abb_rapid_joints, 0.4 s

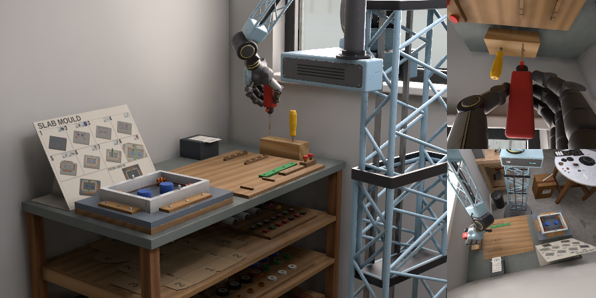R joints 34 61 32 97 -97 58 46, 773 -304 1109, 15 -62 -77, 97 24 0, 36, tips 0 -30 175, 30 27 178, 0 29 178, -30 25 178. Torso joints 826. Base. Camera -1215 1608 1543, 75 -63 -23, -64 -76 -1
MoveAbsJ [34.5,61.2,32.3,97.4,-97.4,58.0,45.9], vmax, fine, tool0;
g_MoveTo 35.7;
Set_thumb [0.0,-30.3,174.9];
Set_index [30.3,27.3,177.6];
Set_middle [0.0,28.7,177.7];
Set_ring [-30.3,25.4,177.6];
Set_torso [825.6];
Set_base [0.0,0.0,0.0];

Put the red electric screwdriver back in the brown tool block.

MoveAbsJ [35.5,63.9,31.0,90.9,-95.4,57.5,42.4], vmax, fine, tool0;
g_MoveTo 20.6;
Set_thumb [0.0,-2.6,163.6];
Set_index [30.3,12.3,172.9];
Set_middle [0.0,11.9,173.0];
Set_ring [-30.3,13.3,173.6];
